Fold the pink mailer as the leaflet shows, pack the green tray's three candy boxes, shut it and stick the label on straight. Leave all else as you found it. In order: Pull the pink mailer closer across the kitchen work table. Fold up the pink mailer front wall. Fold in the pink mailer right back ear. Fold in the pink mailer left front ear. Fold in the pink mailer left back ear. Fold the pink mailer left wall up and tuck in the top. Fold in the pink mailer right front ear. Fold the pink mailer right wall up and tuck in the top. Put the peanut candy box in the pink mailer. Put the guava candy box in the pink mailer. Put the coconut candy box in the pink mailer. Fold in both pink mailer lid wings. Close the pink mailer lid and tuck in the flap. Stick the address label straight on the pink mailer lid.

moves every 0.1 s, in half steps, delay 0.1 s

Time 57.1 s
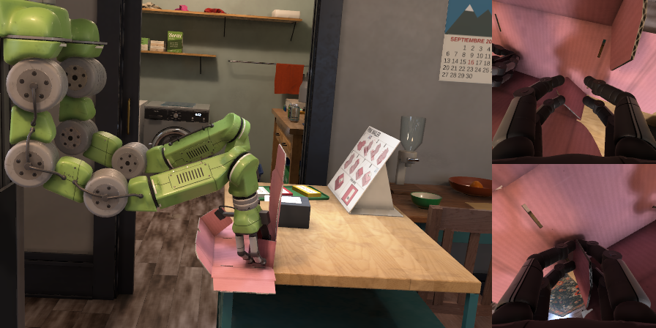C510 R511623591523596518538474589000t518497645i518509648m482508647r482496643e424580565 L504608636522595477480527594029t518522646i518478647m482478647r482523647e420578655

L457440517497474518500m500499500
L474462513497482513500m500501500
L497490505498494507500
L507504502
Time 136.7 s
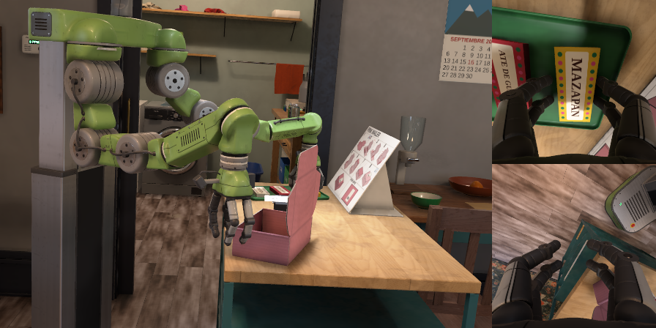C510 R493596552500600500451500587039t518472646i518528647m482528647r482472647e436561595 L562623795499600500592501539064t518540647i518460646m482460647r482540646e496558755

Lt500495500i500505500m500505500r500495500
Lt500495500i500505500m500505500r500495500
Lt500501500i500500501m500505500r500499500
Lt500496499i500506499m500506499r500495499
Lt500491498i500513497m500512497r500488498
Lt500486497i500519496m500517496r500482497
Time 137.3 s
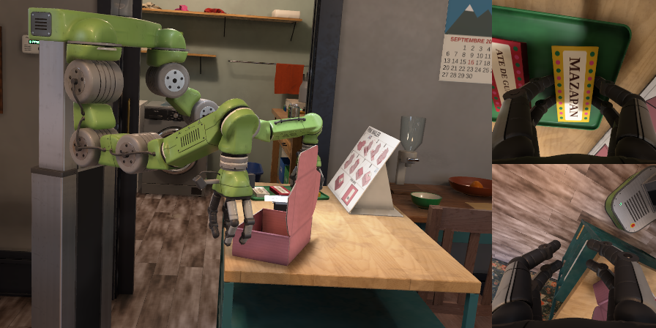C510 R493596553500600501451499587039t518472646i518528647m482528647r482472647e436561595 L562623795499600500592501539055t518535647i518465647m482465647r482536646e496559755

Li500517497r500482497
hold
hold
L496470498e500480500
L496442498
